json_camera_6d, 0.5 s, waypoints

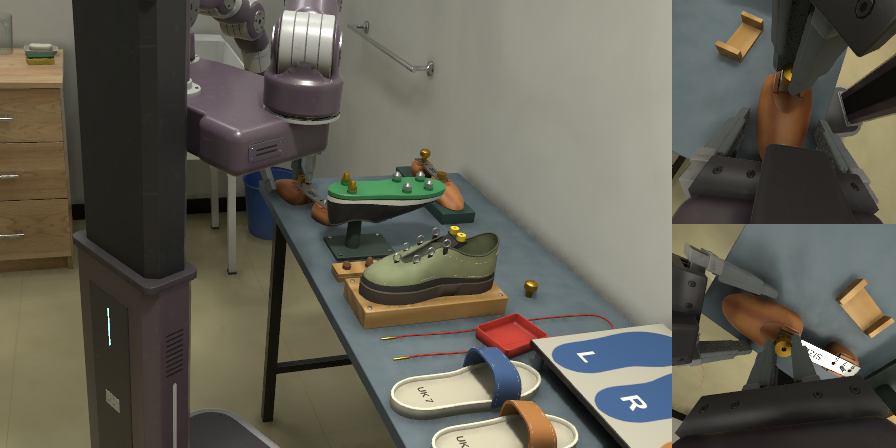R -83 -120 1779, -11 89 45, 94 24 -24, 23. L -118 -102 1839, 32 93 -20, -83 18 -53, 94. Base. Camera 1563, 10 -89 -44
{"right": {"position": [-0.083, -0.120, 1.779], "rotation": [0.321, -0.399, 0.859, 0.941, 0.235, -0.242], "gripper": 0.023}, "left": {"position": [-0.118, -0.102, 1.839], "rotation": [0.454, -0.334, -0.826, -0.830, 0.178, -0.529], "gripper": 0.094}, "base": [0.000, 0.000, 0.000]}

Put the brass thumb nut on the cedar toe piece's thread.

{"right": {"position": [-0.084, -0.116, 1.781], "rotation": [0.321, -0.398, 0.859, 0.941, 0.235, -0.242], "gripper": 0.000}, "left": {"position": [-0.118, -0.101, 1.838], "rotation": [0.455, -0.334, -0.826, -0.830, 0.178, -0.529], "gripper": 0.094}, "base": [0.000, 0.000, 0.000]}
